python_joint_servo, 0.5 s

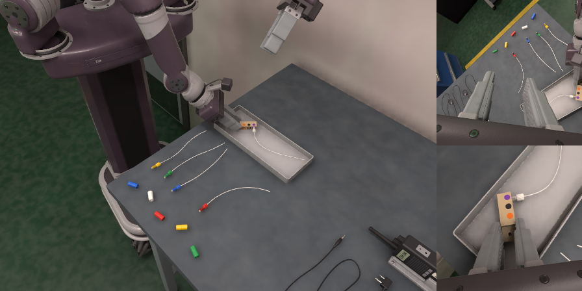R joints -43 28 64 72 162 28 8, 395 173 21, 39 57 -73, 82 -57 -1, 19. L joints 18 6 46 60 -135 -79 -164, 498 168 331, 13 -68 -72, -69 46 -56, 40. Torso joints 761. Camera 930 -256 720, -53 37 -76, 56 83 1
right.servo_j([-0.757, 0.490, 1.112, 1.261, 2.819, 0.493, 0.138])
right.gripper.move(0.019)
left.servo_j([0.309, 0.106, 0.802, 1.045, -2.361, -1.380, -2.858])
left.gripper.move(0.040)
torso.move(0.761)

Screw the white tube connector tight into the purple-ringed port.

right.servo_j([-0.756, 0.496, 1.115, 1.257, 2.822, 0.499, 0.134])
right.gripper.move(0.031)
left.servo_j([0.309, 0.109, 0.801, 1.043, -2.361, -1.381, -2.857])
